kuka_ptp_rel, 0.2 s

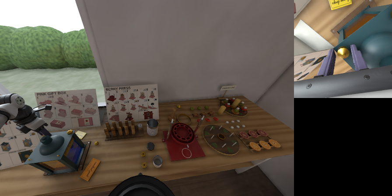R joints -90 96 88 72 85 94 42, 608 497 194, -1 0 -100, -42 -91 0, 35. Torso joints 673. Base. Head -7 39. Camera 255 -10 676, 77 -9 -63, -12 -99 0

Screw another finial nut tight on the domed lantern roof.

PTP_REL {A1 -0.10, A2 0.54, A3 0.70, A4 0.22, A5 -0.52, A6 -0.61, A7 -23.70}
